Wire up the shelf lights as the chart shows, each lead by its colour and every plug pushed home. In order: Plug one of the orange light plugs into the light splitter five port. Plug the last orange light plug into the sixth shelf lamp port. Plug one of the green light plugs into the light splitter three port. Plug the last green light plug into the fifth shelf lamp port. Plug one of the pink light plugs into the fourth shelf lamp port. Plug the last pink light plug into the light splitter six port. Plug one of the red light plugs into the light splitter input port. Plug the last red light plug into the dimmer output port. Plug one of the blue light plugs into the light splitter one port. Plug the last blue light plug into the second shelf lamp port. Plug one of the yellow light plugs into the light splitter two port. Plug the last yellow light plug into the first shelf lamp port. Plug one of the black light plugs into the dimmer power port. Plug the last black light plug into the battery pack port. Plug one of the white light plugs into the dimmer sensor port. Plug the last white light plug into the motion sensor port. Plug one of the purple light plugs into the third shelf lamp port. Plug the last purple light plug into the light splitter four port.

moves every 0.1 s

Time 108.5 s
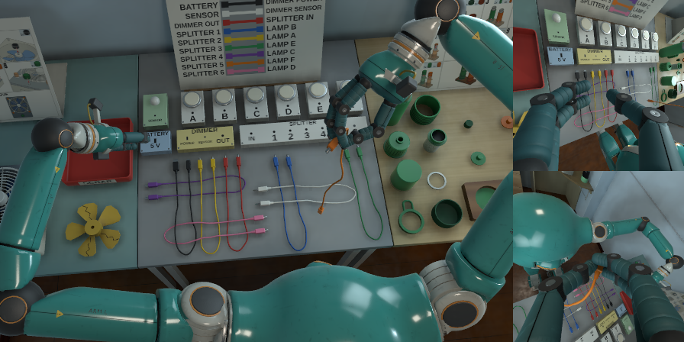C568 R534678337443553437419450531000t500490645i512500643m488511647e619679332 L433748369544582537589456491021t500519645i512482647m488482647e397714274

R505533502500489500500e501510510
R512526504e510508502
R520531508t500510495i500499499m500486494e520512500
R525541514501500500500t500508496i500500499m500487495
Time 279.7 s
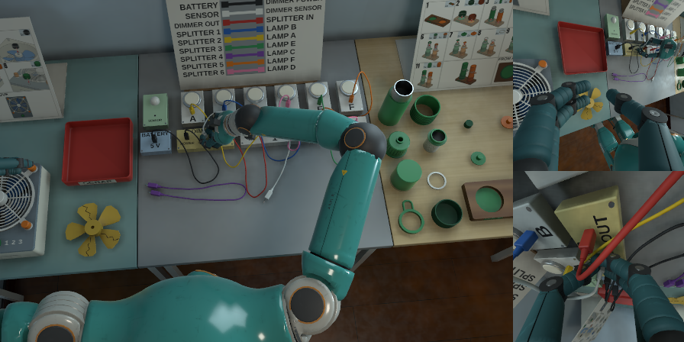C568 R467807401450583525483519403000t500494643i512499642m488513647e552722352 L370748354545582537589455491021t500519646i512482646m488481647e329723262

R500501500
Ri500491495
Rt500512493i500498498m500484493
Rt500498499i500510502m500496497
Rt500488502i500517504m500504499
R501499500t500486503i500517504m500505500
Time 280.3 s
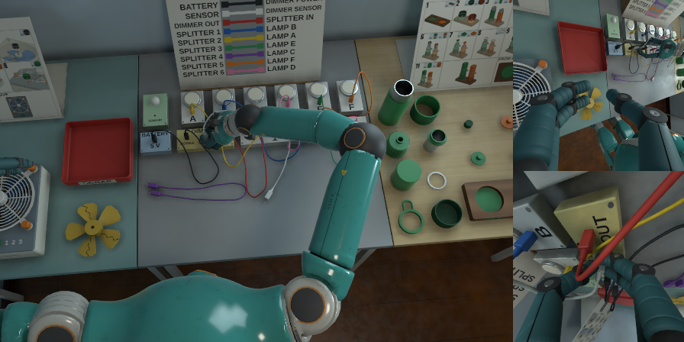C568 R467807401450583525483519403000t500492643i512503643m488514647e552722352 L370748354545582537589455491021t500519646i512482646m488481647e329723262

R503491499t500487503m500506501
R505480497t500491502i500506501m500504500
R509468495m500501500
R513458492
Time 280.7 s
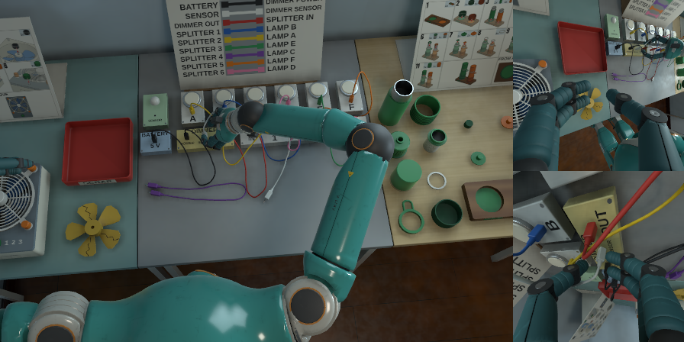C568 R469801400450583525483519403024t500478646i512518647m488519647e556718350 L370748354545582537589455491021t500519646i512482646m488481647e329723262

R519454487496502501500t500502499
R524456482490505503500t500504499
R527465479484508504500
R528475477478512505500e525494480
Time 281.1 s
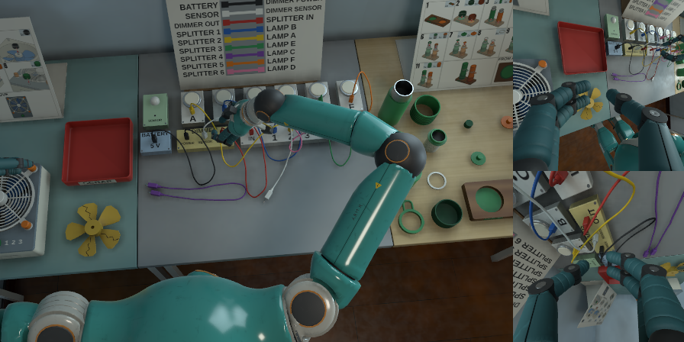C568 R478782393449584520478510403023t500479646i512518647m488519647e568712341 L370748354545582537589455491021t500519646i512482646m488481647e329723262

R528485477474514505500e519497484
R527492477472515503500
R525498478471515502500
R524502480471515501500
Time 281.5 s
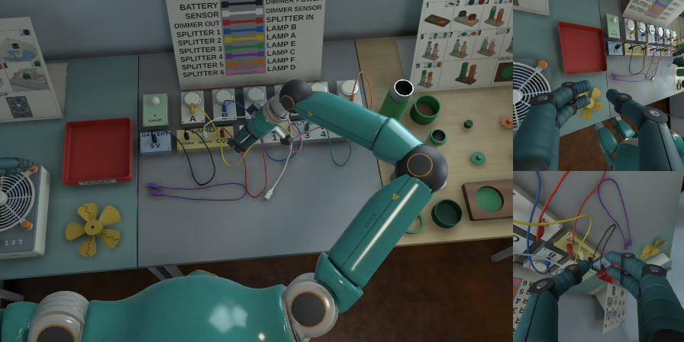C568 R489776382446584499458472414021t500480645i512518647m488519647e576711334 L370748354545582537589455491021t500519646i512482646m488481647e329723262

R523505481471515499500
R522507481470515497500
R521509481470514495500
R521512482471514493500
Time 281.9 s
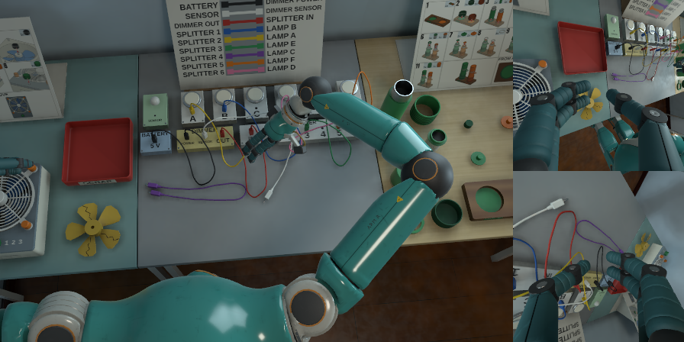C568 R499778373445580475440441446021t500480645i512518647m488519647e579714333 L370748354545582537589455491021t500519646i512482646m488481647e329723262

R520514483471514491500
R519516483471513490500
R517518484472512489500e493506509
R516520485472511487500
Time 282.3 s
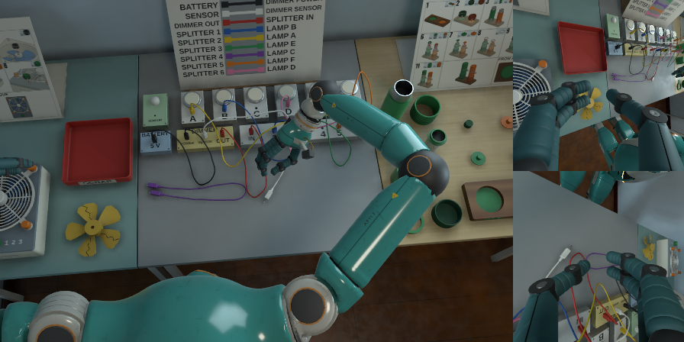C568 R508784365448571453424436488021t500480645i512518647m488519647e578717335 L370748354545582537589455491021t500519646i512482646m488481647e329723262

R514523487473510486500
R513528489474509485500
R509533493479507487500
R504537497485504491500
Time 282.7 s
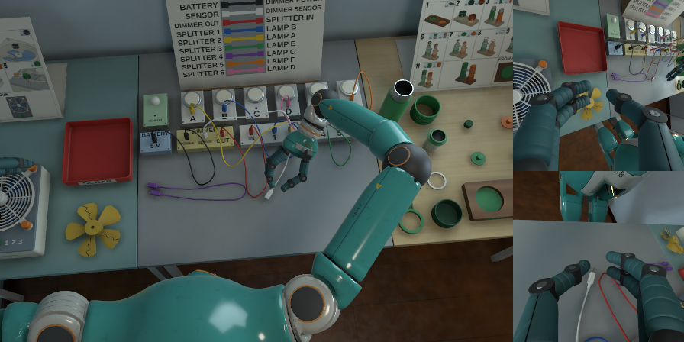C568 R514795359453558434413456522021t500480645i512518647m488519647e572724342 L370748354545582537589456491021t500519646i512482646m488481647e329723262

R501537499492502495500
R497532501
R492519505
R487507508
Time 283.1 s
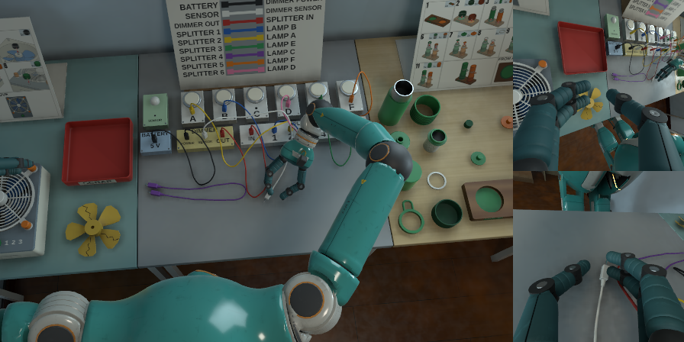C568 R513810359455554429411464529021t500480645i512518647m488519647e567733347 L370748354545582537589456491021t500519646i512482646m488481647e329723262

R489501507
R493500504
hold
R499500501
